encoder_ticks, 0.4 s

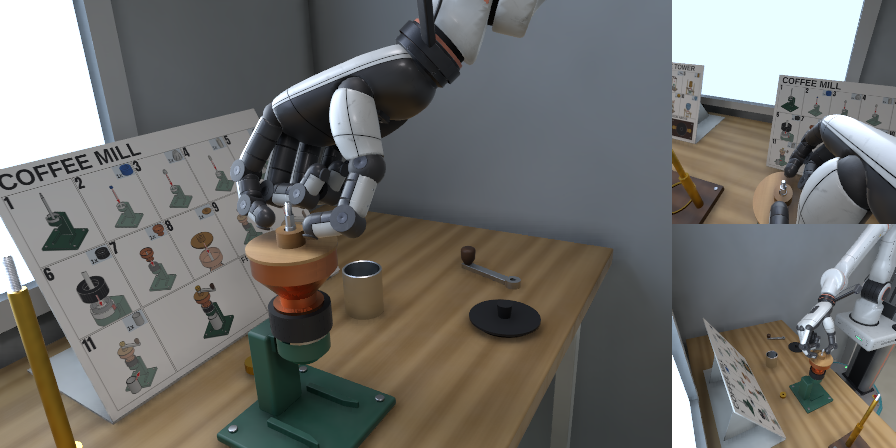R joints -14 4 129 81 22 -62, 566 263 990, -3 55 -84, 100 6 1, 21, tips 24 37 155, 24 96 157, 9 62 105, -14 58 93, -31 55 84. Torso joints 507. Base. Camera 230 577 1168, 62 -70 -35, -77 -64 -8
1889,2094,3514,2967,2296,1344,21,24,37,155,24,96,157,9,62,105,-14,58,93,-31,55,84,507,0,0,2048

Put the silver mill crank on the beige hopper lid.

1933,2054,3507,2814,2345,1450,22,23,36,155,23,97,157,9,62,105,-14,58,93,-30,55,84,507,0,0,2048
